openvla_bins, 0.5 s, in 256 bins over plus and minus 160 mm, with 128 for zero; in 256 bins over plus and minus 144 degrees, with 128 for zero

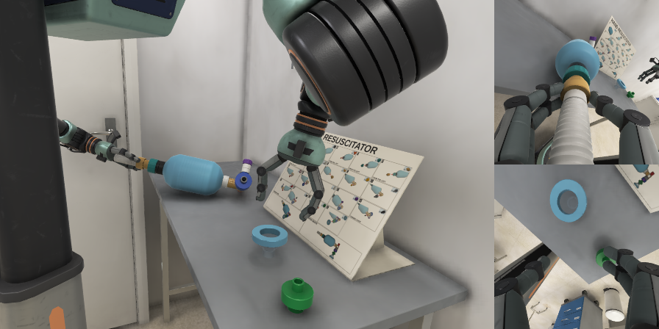R 72 76 612, -28 93 23, 91 34 -25, 76, tips 0 -47 145, 12 46 146, -12 46 146. L -387 -8 1084, 93 36 0, 14 -37 -92, 31, tips 0 24 144, 12 -25 146, -12 -24 145. Base. Camera 396, 4 -97 -25

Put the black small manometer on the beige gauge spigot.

136 161 111 130 124 122 154 128 128 128 128 128 128 128 128 128 128 127 135 109 122 125 34 128 128 128 128 128 128 128 128 128 128 128 128
